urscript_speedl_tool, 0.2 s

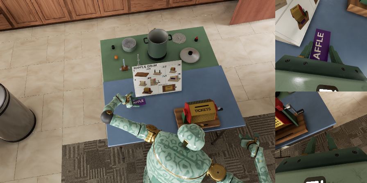R 716 1594 502, 2 68 74, 100 2 -5, 36. L -68 1696 840, 69 70 19, 24 3 -97, 55. Base. Camera 1758, -3 87 49, 100 4 0

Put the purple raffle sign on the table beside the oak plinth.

speedl(in_tool([0.115, -0.096, 0.026, 0.48, -0.07, 0.05]), a=5) # right
rq_move(174) # right
speedl(in_tool([0.149, 0.002, 0.090, -0.02, 0.10, 0.33]), a=5) # left
rq_move(151) # left
set_base([0.000, 0.000, 0.00])
